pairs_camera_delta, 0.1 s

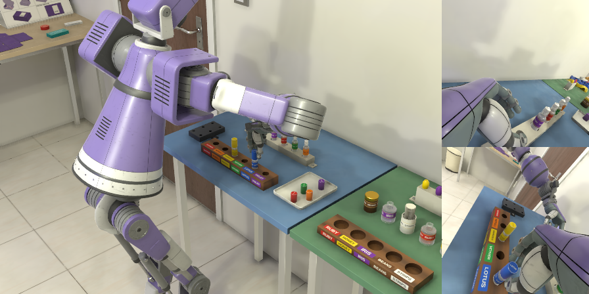R 115 15 1850, 3 86 51, -31 -48 82, 26, tips 14 26 124, 24 67 125, 7 67 125, -10 41 64. L 149 -99 2088, 25 87 -43, -96 17 -23, 34, tips 14 -22 124, 24 -71 125, 6 -72 125, -10 -40 66. Base. Camera 1868, -3 -86 -51

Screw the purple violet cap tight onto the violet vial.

R: position x=+0 y=-1 z=-1 grip=+1 thumb thumb_x=+0 thumb_y=+0 thumb_z=+0 index index_x=+0 index_y=+0 index_z=+0 middle middle_x=+0 middle_y=+0 middle_z=+0 ring ring_x=+0 ring_y=+0 ring_z=+2 | L: position x=+0 y=+0 z=+0 grip=+1 thumb thumb_x=+0 thumb_y=+0 thumb_z=+0 index index_x=+0 index_y=+0 index_z=+0 middle middle_x=+0 middle_y=+0 middle_z=+0 ring ring_x=+0 ring_y=+0 ring_z=+0 | base forward=+0 left=+0 turn_left=+0.0
